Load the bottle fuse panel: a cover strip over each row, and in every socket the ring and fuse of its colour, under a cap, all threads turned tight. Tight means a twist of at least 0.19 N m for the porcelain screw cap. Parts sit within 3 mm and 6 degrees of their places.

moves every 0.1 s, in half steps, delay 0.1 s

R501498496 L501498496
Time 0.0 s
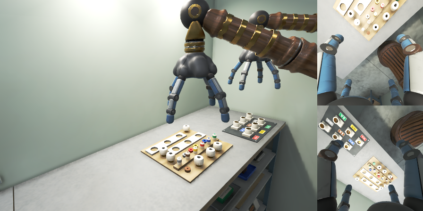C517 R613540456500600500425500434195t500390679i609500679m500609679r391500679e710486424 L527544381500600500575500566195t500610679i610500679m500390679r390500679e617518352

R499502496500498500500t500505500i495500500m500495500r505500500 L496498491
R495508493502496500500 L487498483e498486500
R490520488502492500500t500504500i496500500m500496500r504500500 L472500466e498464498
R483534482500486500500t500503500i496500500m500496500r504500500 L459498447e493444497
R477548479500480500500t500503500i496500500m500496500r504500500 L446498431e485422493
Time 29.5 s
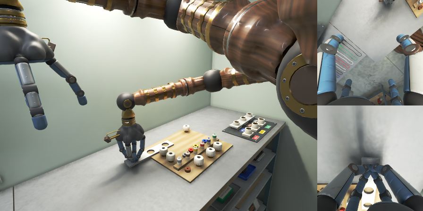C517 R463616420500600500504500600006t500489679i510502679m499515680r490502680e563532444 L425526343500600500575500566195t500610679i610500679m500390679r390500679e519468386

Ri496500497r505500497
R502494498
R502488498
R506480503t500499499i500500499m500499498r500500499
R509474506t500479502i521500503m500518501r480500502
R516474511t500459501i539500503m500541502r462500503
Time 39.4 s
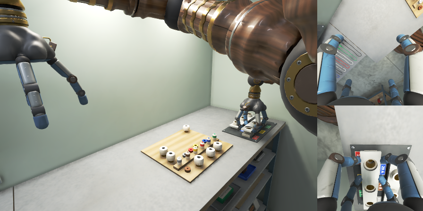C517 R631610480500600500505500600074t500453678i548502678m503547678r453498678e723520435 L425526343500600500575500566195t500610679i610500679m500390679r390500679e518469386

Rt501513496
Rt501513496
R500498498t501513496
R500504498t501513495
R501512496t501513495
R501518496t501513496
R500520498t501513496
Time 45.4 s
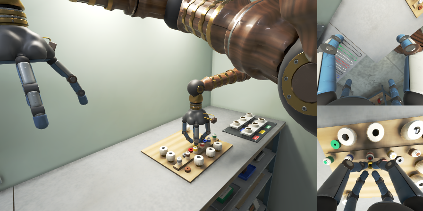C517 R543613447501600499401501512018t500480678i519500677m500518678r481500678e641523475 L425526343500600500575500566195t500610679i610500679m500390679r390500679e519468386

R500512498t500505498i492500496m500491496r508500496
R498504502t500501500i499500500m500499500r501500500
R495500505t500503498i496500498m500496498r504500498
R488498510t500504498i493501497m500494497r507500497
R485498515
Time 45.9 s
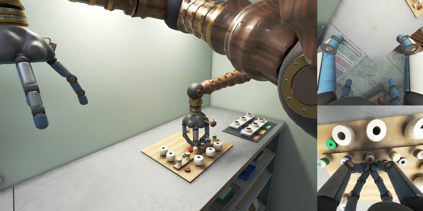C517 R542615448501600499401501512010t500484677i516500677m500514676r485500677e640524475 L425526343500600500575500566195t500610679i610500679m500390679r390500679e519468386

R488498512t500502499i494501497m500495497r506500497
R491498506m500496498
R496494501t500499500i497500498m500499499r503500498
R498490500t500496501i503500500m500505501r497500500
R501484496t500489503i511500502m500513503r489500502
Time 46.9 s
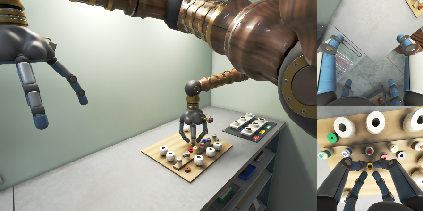C517 R540612451501600500401501512034t500473679i527500679m500526679r473500679e639522475 L425526343500600500575500566195t500610679i610500679m500390679r390500679e519468386

hold
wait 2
R500498498502490500500t500501500i497500499m500497499r503500499
R500498498502478500500t500504498i493500497m500493497r507500497
R500498498500472500500t500501500i498500499m500498499r502500499e496490501
R502498500500472500500t500503499i495500498m500495498r505500498
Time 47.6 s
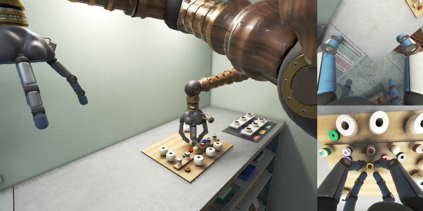C517 R540612451501600500400501501029t500474678i523500677m500523677r476500677e638521475 L425526343500600500575500566195t500610679i610500679m500390679r390500679e519468386

R502502500500478500500t500505498i493500497m500493497r507500497
R502508498500484500500t500499501i503500502m500503502r497500502
R500516498
R500520498
R501516496m500503501
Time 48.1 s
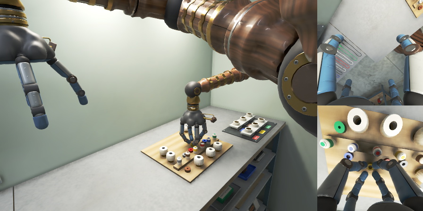C517 R540615451501600500401501486030t500474679i525500679m500524679r475500679e638522475 L425526343500600500575500566195t500610679i610500679m500390679r390500679e519468386

R501510496
hold
R500502498
Rt500503500i497500500m500497500r503500500
Rt500508500i495500500m500495500r505500500
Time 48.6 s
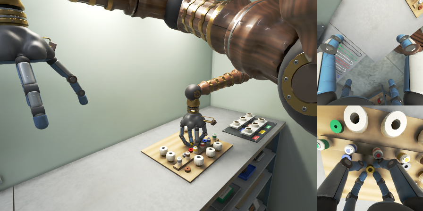C517 R540617451501600500401501486032t500474679i526500679m500526679r474500679e638523475 L425526343500600500575500566195t500610679i610500679m500390679r390500679e519468386

Ri494500500m500495500r505500500
Rt500505500i494500500m500495500r506500500
Rt500500499i499500500m500499500r506500500
Rt500505497i494500496m500493496r506500496
R500502498t500509495i488500493m500487493r511500493
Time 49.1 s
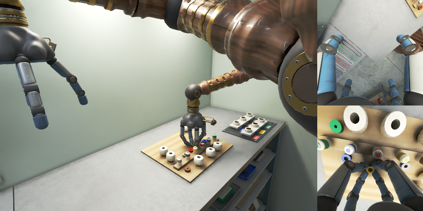C517 R540617451500600500401500486024t500479679i522500680m500523680r479500680e638523475 L425526343500600500575500566195t500610679i610500679m500390679r390500679e519468386

Rt500513494i482500490m500482490r515500490
Rt500512494i483501491m500483491
hold
Rr514501492
hold
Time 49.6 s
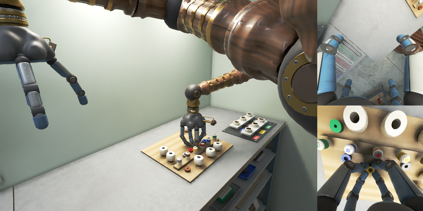C517 R540617451501600500401501486021t500481679i520500679m500521679r480499678e638523475 L425526343500600500575500566195t500610679i610500679m500390679r390500679e519468386

hold
R500494498
R500490498
R500486498
R499482496
R499480496e495484503
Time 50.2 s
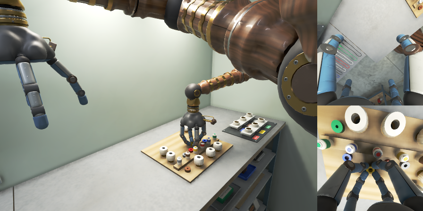C517 R540615451501600500401501486021t500481678i520500679m500522679r480499678e639522475 L425526343500600500575500566195t500610679i610500679m500390679r390500679e519468386

R500482498
R500482498
R500482498
R500482498
R500482498
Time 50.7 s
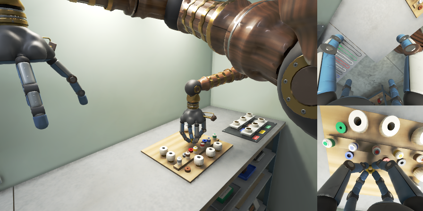C517 R540610451501600500401501486021t500481678i520500679m500522679r480499678e639519476 L425526343500600500575500566195t500610679i610500679m500390679r390500679e519468386

R500482498
R500482498
R508482502
R517482505m501483491r514502493
R538480513500502500500
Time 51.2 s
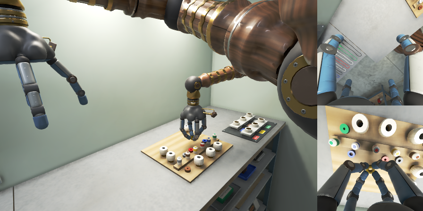C517 R541606452501600500401501486021t500481678i520500679m500522679r480499678e641516476 L425526343500600500575500566195t500610679i610500679m500390679r390500679e519468386

R561482522500504500500e564486498
R588488531500506500500e589484493
R607492539500506500500e611486485
R616496545498506500500e619490476
R617498547e616486469
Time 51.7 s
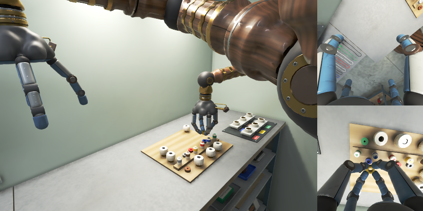C517 R563603460500600500400500491021t500481678i520500679m501522679r480500678e668512472 L425526343500600500575500566195t500610679i610500679m500390679r390500679e519468386

R619498547500504498500e611486462
R618498545500506498500e610484456
R620498545500506498500e606488449
R620498545500506498500e598486446
R619498547500506498500e590482444
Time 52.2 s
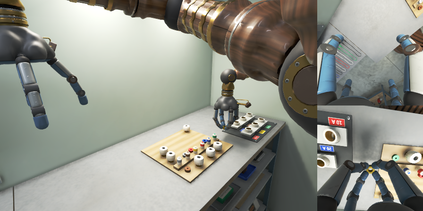C517 R596602473500600499400500495021t500481678i520500679m501522679r480500678e700508458 L425526343500600500575500566195t500610679i610500679m500390679r390500679e518468386

R617498547500506498500e585486441
R617496547500506498500e577488439
R614498542500506498500e566488441
R603498538502506500500e551492449
R589498535502506500500e539494459
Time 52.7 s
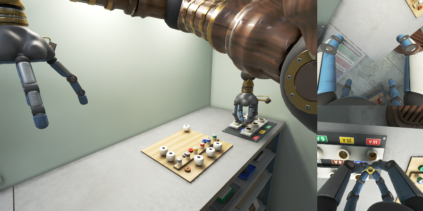C517 R629603486500600499400500501021t500481678i520500679m501522679r480500678e720504440 L426526343500600500575500566195t500610679i610500679m500390679r390500679e518469386

R572502528500506498500e526498470
R555510521500506498500e516500483
R537512511e510510488
R523506508e503502496
Re501506504
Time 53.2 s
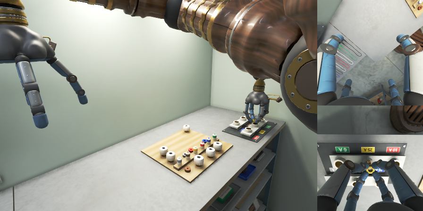C517 R645605493500600499400500505021t500481678i520500679m501522679r480500678e726505434 L425526343500600500575500566195t500610679i610500679m500390679r390500679e518469386

hold
Ri484502491m500482490r514500493
hold
R500498498
R500500498
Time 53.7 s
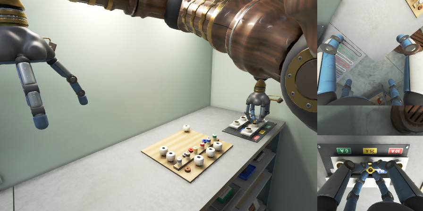C517 R646605493500600499400500505021t500481678i520500678m500521679r480499678e726504434 L425526343500600500575500566195t500610679i610500679m500390679r390500679e518468386

R500504498
R500506498
R500504498
Ri484500491r514502492
hold
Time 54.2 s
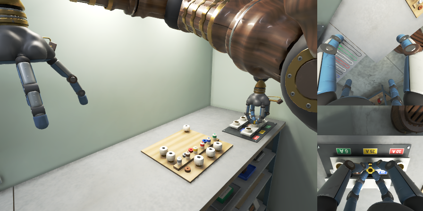C517 R646607493500600499400500505021t500481678i520500678m500521679r480499679e726505434 L425526343500600500575500566195t500610679i610500679m500390679r390500679e518468386

hold
R501498496
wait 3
R500498498
hold
R500498498
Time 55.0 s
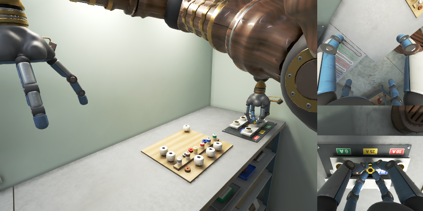C517 R646607493500600499400500505021t500481678i520500678m500521679r480499678e726506434 L425526343500600500575500566195t500610679i610500679m500390679r390500679e518468386

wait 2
Rt500505497i492500496m501491495r507501496
Rt500501500i499500500m500499500r501500500
Rt500499500i501500500m500501500r499500500
Rt500498500i501500500m500501500r499500500
Rt500498499i502500499m500502499r498500499
Rt500497499i502500499m500502499r497500499
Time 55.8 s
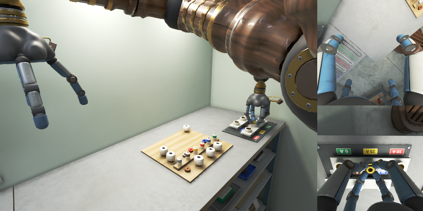C517 R646607493500600499400500505025t500479679i522500679m500524679r478499679e726506434 L425526343500600500575500566195t500610679i610500679m500390679r390500679e518468386

Rt500494500i506500500m500505500r494500500
Ri505500500m500504500r496500500
Rr497500501
Ri501500500
hold
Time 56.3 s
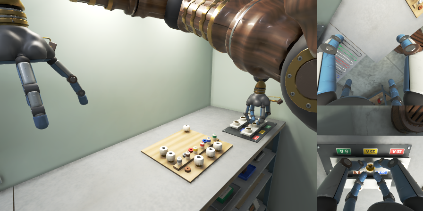C517 R646607493500600499400500505036t500473679i528500678m500528678r472500679e726506434 L425526343500600500575500566195t500610679i610500679m500390679r390500679e518468386

hold
R497488495t500501500i499500500m500499500r502500499
R491478492t500504498i494500498m500494498r507500497
R477470483500498500500t500501500i499500500m500499500r502500499
R459468472500496500500t500499501i501500501r499500501
R433478457500492500500t500498501e474490530
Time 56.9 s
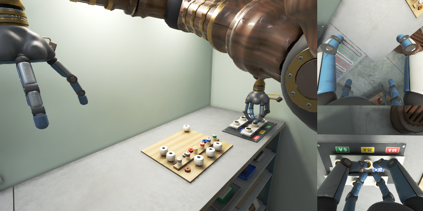C517 R641602490500600500400500504032t500474678i525500678m500526678r475500678e725503435 L425526343500600500575500566195t500610679i610500679m500390679r390500679e518468386

R413492445500490500500m500501501e459498545
R398498436500490500500e451506554
R391496432500490500500
R390500428500488500500
R390500428500488500500e422522566
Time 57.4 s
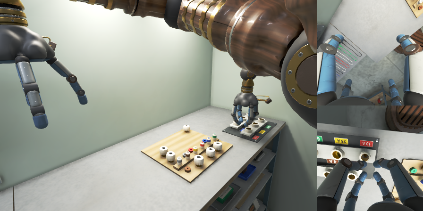C517 R613601473501600500400501494034t500473679i527500679m500527679r474500679e711504449 L425526343500600500575500566195t500610679i610500679m500390679r390500679e518468386

R388498428500490502500e410514566
R387498429500490502500
R389496430498488502500
R390498428498488500500
R390500428500490500500e374522551
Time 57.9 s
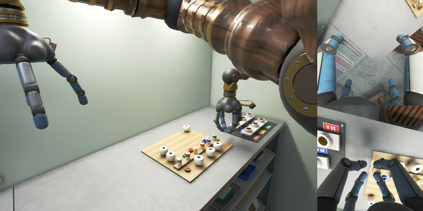C517 R582601455501600500401501483034t500473679i527500679m500527679r474500679e682510467 L425526343500600500575500566195t500610679i610500679m500390679r390500679e519468386

R387500429500490502500e365514543
R389498430500490502500
R393498431500490502500
R404496437500488502500
R417500445500488502500e395510506
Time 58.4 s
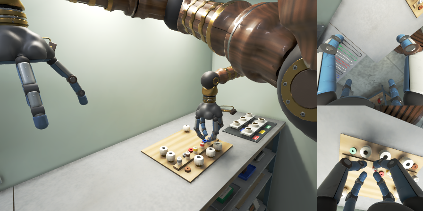C517 R552601437501600500404501474034t500473679i527500679m500527679r474500679e646514476 L425526343500600500575500566195t500610679i610500679m500390679r390500679e519469386

R433498457500490502500
R448498465500492502500
R466498475500494502500
R481498484
R491500492
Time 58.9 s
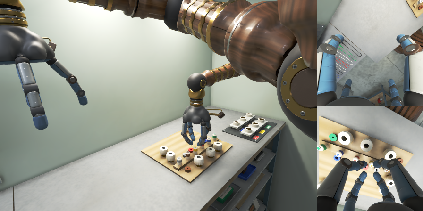C517 R539601429501600500406500467034t500473679i527500679m500527679r474500679e630515476 L425526343500600500575500566195t500610679i610500679m500390679r390500679e519469386

hold
hold
hold
hold
hold
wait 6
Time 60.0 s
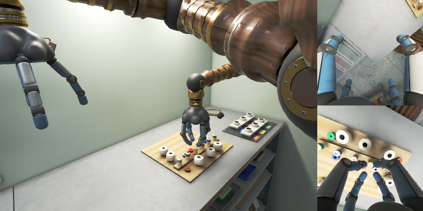C517 R538601429500600500406500467034t500473679i527500679m500527679r474500679e630516476 L425526343500600500575500566195t500610679i610500679m500390679r390500679e519469386

R503506496
R505512497
R503522496
R500528498
R500526498
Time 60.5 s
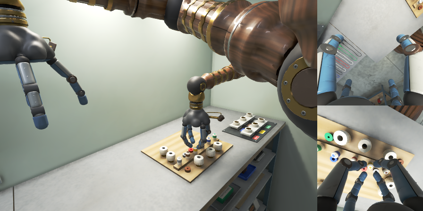C517 R539606428500600499406500467034t500473679i527500679m500527679r474500679e630519475 L425526343500600500575500566195t500610679i610500679m500390679r390500679e519469386

R502522498
R501514496
R501506496
R500502498
hold
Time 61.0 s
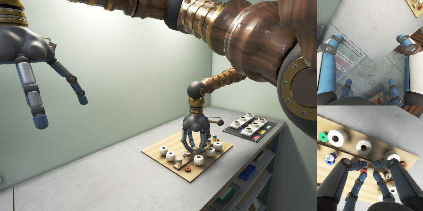C517 R539610428500600500406500467034t500473679i527500679m500527679r474500679e630521475 L425526343500600500575500566195t500610679i610500679m500390679r390500679e519469386

hold
Rt500502500i497500500m500497500r503500500
Rt500508500i492500500m500491500r508500500
Rt500512500i488500500m500488500r512500500
Rt500503500i497500499m500497499r503500499
Rt500505498i491500496m500491496r509500496
Rt500508495i486500492m500485492r514501492
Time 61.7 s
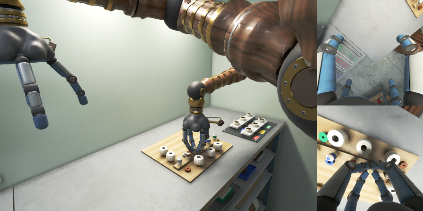C517 R539610428500600500405500467019t500481679i520500679m500520679r481499679e630521475 L425526343500600500575500566195t500610679i610500679m500390679r390500679e519469386

Rt500512493i482500490m500482490r518501490
hold
Rr516500491
hold
Ri484501491
R500496498
R500488498e496486501
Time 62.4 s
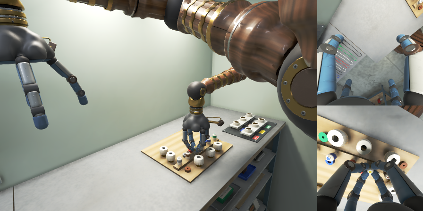C517 R539610428500600500405500467015t500483678i518499678m500518678r483500678e630521475 L425526343500600500575500566195t500610679i610500679m500390679r390500679e519469386

R500478498e496480501
R502462498
R506448501
R520446510500502498500
R541454522500504498500
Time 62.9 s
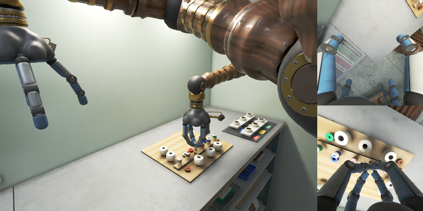C517 R540600429500600500405500468015t500483678i518499678m500518678r483500678e633514476 L425526343500600500575500566195t500610679i610500679m500390679r390500679e519468386

R564472537500506500500
R584486551500510500500e604482498
R600494560500512500500e622484489
R608498564500510500500e634490479
R612498566500510498500e632490470
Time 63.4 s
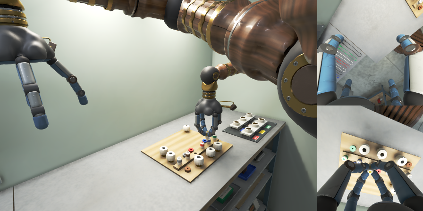C517 R562595442500600500403500475015t500483678i518499678m500518678r483500678e664509473 L425526343500600500575500566195t500610679i610500679m500390679r390500679e519468386

R611498568500510498500e628486461
R612498566500510498500e621484454
R610498566500512498500i484502491m499484491r516499491e614484449
R610498566500512498500e607484443
R611496568502510498500e597482439
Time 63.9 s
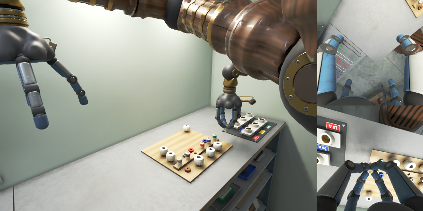C517 R593595461500600499401500485015t500483678i518500678m500518678r483500678e698505459 L425526343500600500575500566195t500610679i610500679m500390679r390500679e518468386

R612498566502510498500e587490437
R612498566500512498500e579490438
R610498566500512498500e564488443
R608498565500510498500e557488446
R597498559502510498500e544496453
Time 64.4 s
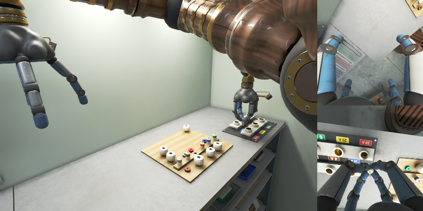C517 R624595480500600499400500496015t500483678i518500678m500518678r483499678e720502440 L426526343500600500575500566195t500610679i610500679m500390679r390500679e518468386

R584496551502512498500e531498465
R566500539500510500500e521500476
R553504531502508498500
R535512519502506498500
R520510510
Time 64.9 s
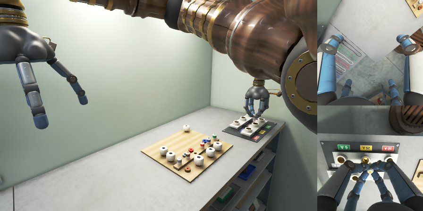C517 R644596492500600500400500504015t500483678i518500678m500518678r483499678e727502432 L425526343500600500575500566195t500610679i610500679m500390679r390500679e518468386

R508508502500502500500
hold
hold
R500496498502500498500
hold
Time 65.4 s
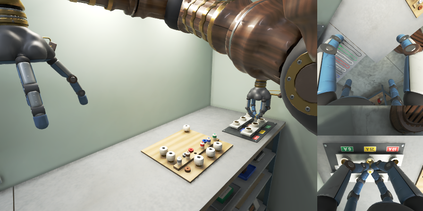C517 R646598493500600500400500506015t500483678i518500678m500518678r483499678e727503432 L425526343500600500575500566195t500610679i610500679m500390679r390500679e518468386

hold
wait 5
R499496496
hold
hold
R498498498
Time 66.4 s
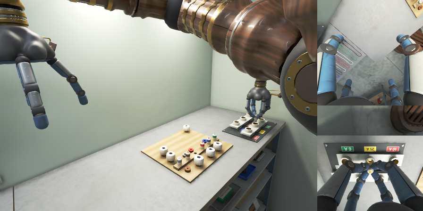C517 R646597493501600500400501506015t500483678i518500678m500518678r483499678e727503432 L425526343500600500575500566195t500610679i610500679m500390679r390500679e518468386

Rr516498491
hold
hold
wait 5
R503508496
R505520497
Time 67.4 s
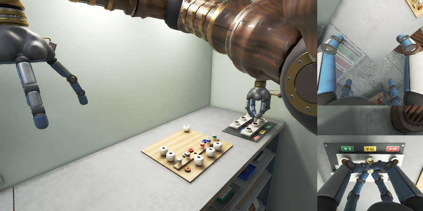C517 R646598493501600500400501506015t500483678i518500678m500518678r483499678e727503432 L425526343500600500575500566195t500610679i610500679m500390679r390500679e518468386

R503528496
R500530498500500500500
R500522498
R500512498
hold
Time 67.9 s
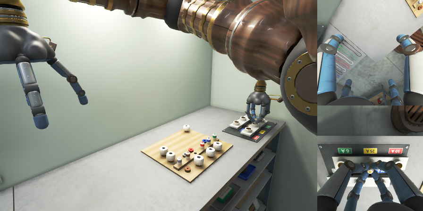C517 R646605493501600500400501506015t500483678i518500678m500518678r483499678e727508432 L425526343500600500575500566195t500610679i610500679m500390679r390500679e518468386

R499500496
hold
R500498498
hold
hold
